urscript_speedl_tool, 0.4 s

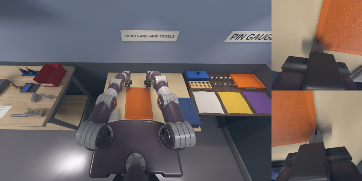R 137 872 585, 0 100 1, 0 -1 100, 4. L -86 872 588, 0 100 1, 1 1 -100, 1. Base. Head 0 58. Camera 1688, 0 85 53, 100 0 0

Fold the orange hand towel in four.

speedl(in_tool([0.000, -0.001, -0.001, 0.00, 0.00, 0.00]), a=5) # right
rq_move(239) # right
speedl(in_tool([0.000, 0.002, -0.012, 0.00, 0.00, 0.00]), a=5) # left
rq_move(240) # left
set_base([0.000, 0.000, 0.000])
set_head([0.00, 0.00])
